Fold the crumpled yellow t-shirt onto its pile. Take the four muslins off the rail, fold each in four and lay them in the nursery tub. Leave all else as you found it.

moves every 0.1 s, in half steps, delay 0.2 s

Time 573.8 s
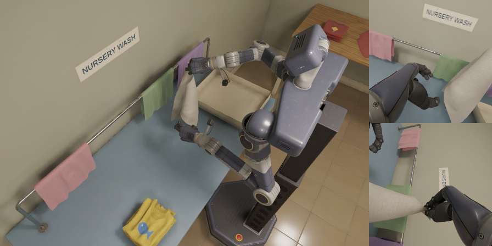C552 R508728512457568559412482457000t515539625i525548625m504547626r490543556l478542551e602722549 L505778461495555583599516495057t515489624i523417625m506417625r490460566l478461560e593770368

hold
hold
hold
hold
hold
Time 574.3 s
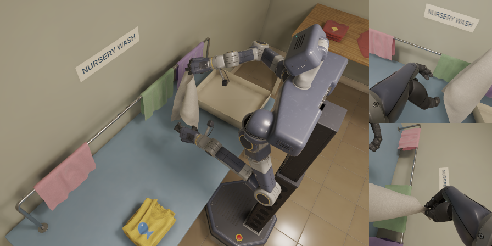C552 R508728512457568559412482457000t515539625i525548625m504547626r490543556l478542551e602722549 L505778461495555583599516495057t515489624i523417625m506417625r490460566l478461560e593770367

hold
hold
hold
hold
hold
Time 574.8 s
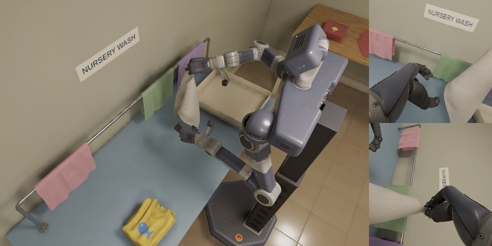C552 R508728512457568559412482457000t515539625i525548625m504547626r490543556l478542551e602722549 L505778461495555583599516495057t515489624i523417625m506417625r490460566l478461560e593770367

hold
hold
hold
hold
hold
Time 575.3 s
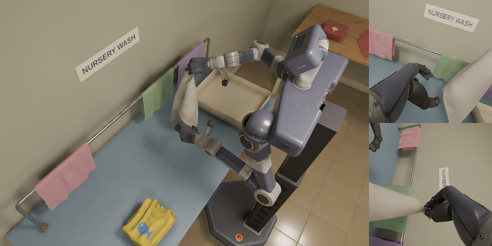C552 R508728512457568559412482457000t515539625i525548625m504547626r490543556l478542551e602722549 L505778461495555583599516495057t515489624i523417625m506417625r490460566l478461560e593770367

hold
hold
hold
hold
hold
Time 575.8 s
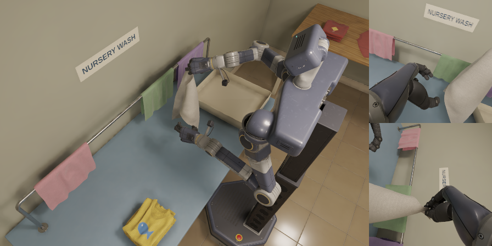C552 R508728512457568559412482457000t515539625i525548625m504547626r490543556l478542551e602722549 L505778461495555583599516495057t515489624i523417625m506417625r490460566l478461560e593770367

hold
hold
hold
hold
hold
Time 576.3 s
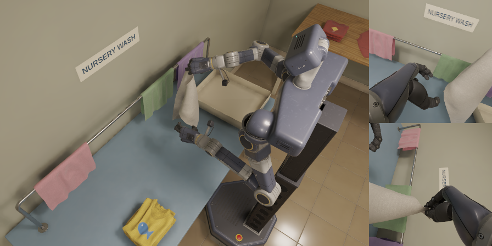C552 R508728512457568559412482457000t515539625i525548625m504547626r490543556l478542551e602722549 L505778461495555583599516495057t515489624i523417625m506417625r490460566l478461560e593770367

hold
hold
hold
hold
hold
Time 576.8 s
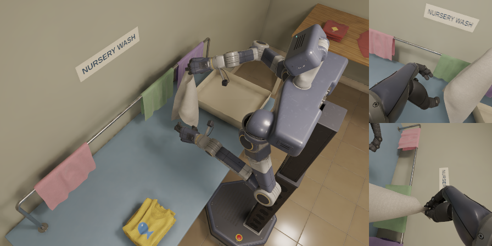C552 R508728512457568559412482457000t515539625i525548625m504547626r490543556l478542551e602722549 L505778461495555583599516495057t515489624i523417625m506417625r490460566l478461560e593770367

hold
hold
hold
hold
hold
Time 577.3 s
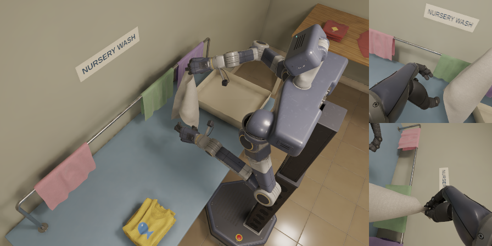C552 R508728512457568559412482457000t515539625i525548625m504547626r490543556l478542551e602722549 L505778461495555583599516495057t515489624i523417625m506417625r490460566l478461560e593770367

hold
hold
hold
hold
hold
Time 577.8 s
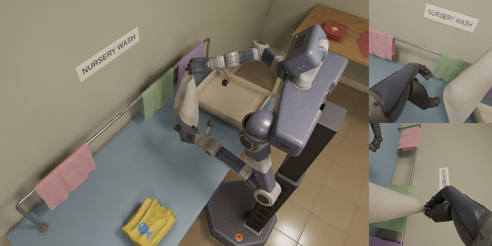C552 R508728512457568559412482457000t515539625i525548625m504547626r490543556l478542551e602722549 L505778461495555583599516495057t515489624i523417625m506417625r490460566l478461560e593770367

hold
hold
hold
hold
hold
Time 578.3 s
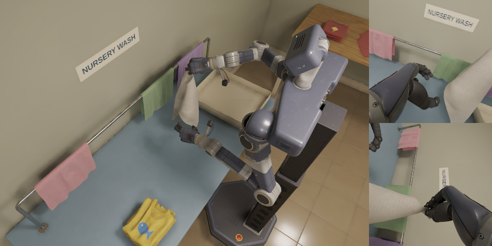C552 R508728512457568559412482457000t515539625i525548625m504547626r490543556l478542551e602722549 L505778461495555583599516495057t515489624i523417625m506417625r490460566l478461560e593770367

hold
hold
hold
hold
hold
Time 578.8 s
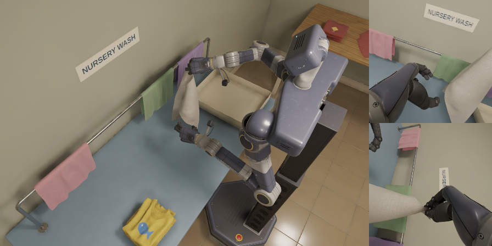C552 R508728512457568559412482457000t515539625i525548625m504547626r490543556l478542551e602722549 L505778461495555583599516495057t515489624i523417625m506417625r490460566l478461560e593770367

hold
hold
hold
hold
hold
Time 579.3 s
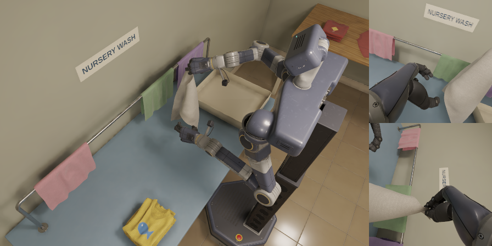C552 R508728512457568559412482457000t515539625i525548625m504547626r490543556l478542551e602722549 L505778461495555583599516495057t515489624i523417625m506417625r490460566l478461560e593770367

hold
hold
hold
hold
hold
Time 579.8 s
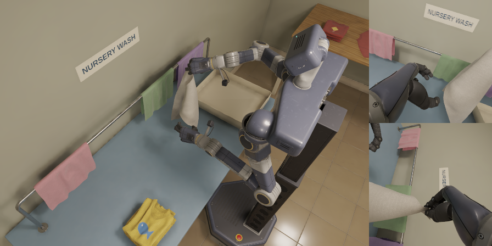C552 R508728512457568559412482457000t515539625i525548625m504547626r490543556l478542551e602722549 L505778461495555583599516495057t515489624i523417625m506417625r490460566l478461560e593770367

hold
hold
hold
hold
hold
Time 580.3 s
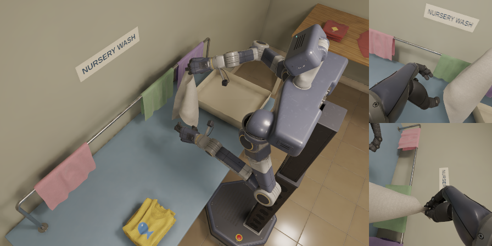C552 R508728512457568559412482457000t515539625i525548625m504547626r490543556l478542551e602722549 L505778461495555583599516495057t515489624i523417625m506417625r490460566l478461560e593770367

hold
hold
hold
hold
hold
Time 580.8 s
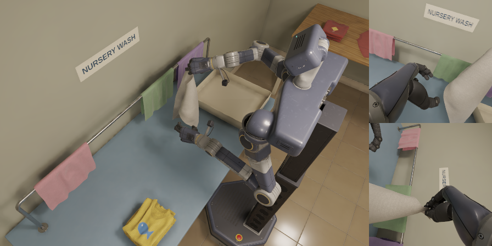C552 R508728512457568559412482457000t515539625i525548625m504547626r490543556l478542551e602722549 L505778461495555583599516495057t515489624i523417625m506417625r490460566l478461560e593770367

hold
hold
hold
hold
R502500498510498503500e502492502
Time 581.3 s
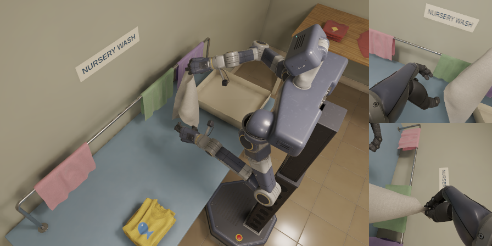C552 R508728512457568559412482457000t515539625i525548625m504547626r490543556l478542551e602722549 L505778461495555583599516495057t515489624i523417625m506417625r490460566l478461560e593770367

R502500498519496507500
R503498496523496509500
R503498496523496509500
R502500498523494509500
R502500498523494509500
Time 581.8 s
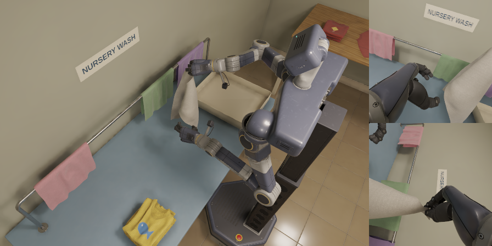C552 R508728512452556568414484452000t515539625i525548625m504547626r490543556l478542551e602721549 L506778461495555583599516495057t515489624i523417625m506417625r490460566l478461560e593770367

R502500498523496507500
R502500498523496507500
R500500498523496509500
R500500500523496509500
R502500500523494507500
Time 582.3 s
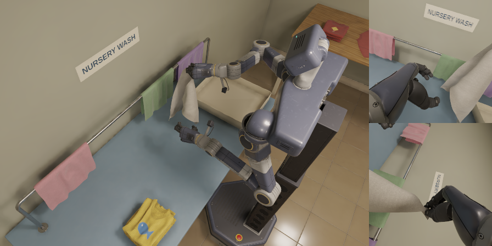C552 R507728512445535576417489445000t515539625i525548625m504547626r490543556l478542551e604722549 L505778461495555583599516495057t515489624i523417625m506417625r490460566l478461560e593770367

R502500498523494507500e508494503
R502500498521496509500
R500500500521496509500
R500500500523494507500
R502500500523494507500
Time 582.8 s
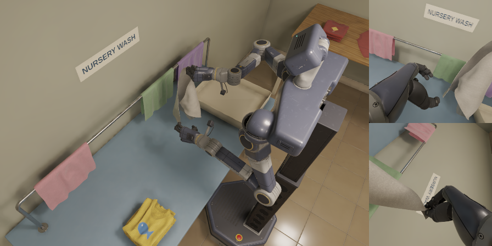C552 R507727513439514578421495439000t515539625i525548625m504547626r490543556l478542551e606722550 L506778461495555583599516495057t515489624i523417625m506417625r490460566l478461560e593769367

R502502500523496509500
R500502500523496509500
R500500500523496507500
R502498500521496507500
R502498500511496506500
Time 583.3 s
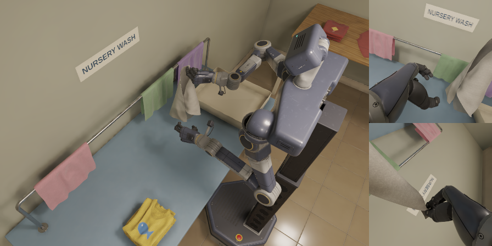C552 R506727513436492576424503436000t515539625i525548625m504547626r490543556l478542551e608723550 L506778461495555583599516495057t515489624i523417625m506417625r490460566l478461560e593769367

hold
hold
hold
hold
hold
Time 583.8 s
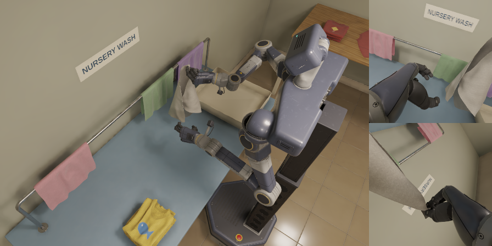C552 R506726513435487574425504434000t515539625i525548625m504547626r490543556l478542551e610723551 L506778461495555583599516495057t515489624i523417625m506417625r490460566l478461560e593769367

hold
hold
hold
hold
hold
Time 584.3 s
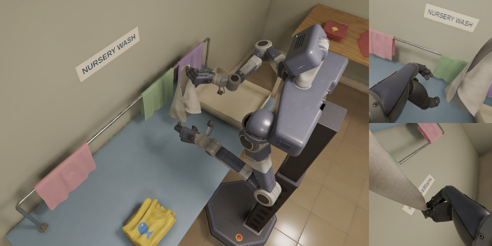C552 R506726513435487574425504434000t515539625i525548625m504547626r490543556l478542551e610723551 L506778461495555583599516495057t515489624i523417625m506417625r490460566l478461560e593769367

hold
hold
hold
hold
hold
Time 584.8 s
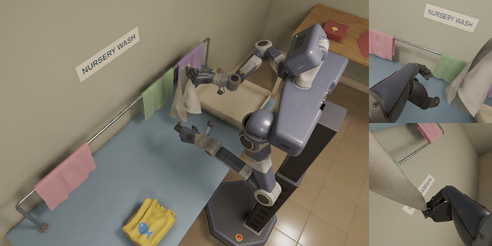C552 R506726513435487574425504434000t515539625i525548625m504547626r490543556l478542551e610723551 L505778461495555583599516495057t515489624i523417625m506417625r490460566l478461560e593769367

hold
hold
hold
hold
hold
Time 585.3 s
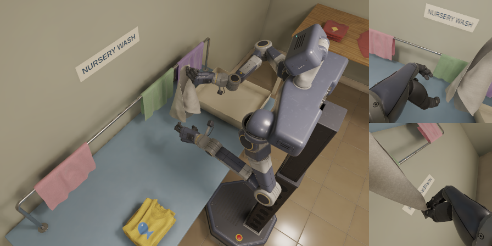C552 R506726513435487574425504434000t515539625i525548625m504547626r490543556l478542551e610723551 L506778461495555583599516495057t515489624i523417625m506417625r490460566l478461560e593769367

hold
hold
hold
hold
hold
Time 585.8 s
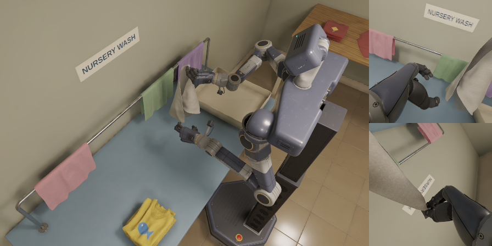C552 R506726513435487574425504434000t515539625i525548625m504547626r490543556l478542551e610723551 L506778461495555583599516495057t515489624i523417625m506417625r490460566l478461560e593769367

hold
hold
hold
hold
hold
